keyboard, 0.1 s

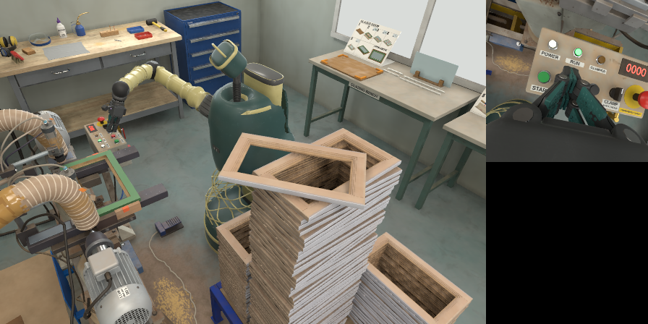R -716 1019 1580, -35 91 -23, -56 0 83, 0. Base. Camera 1153, 0 62 78, 100 0 0

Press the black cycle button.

> a7 r3 w17
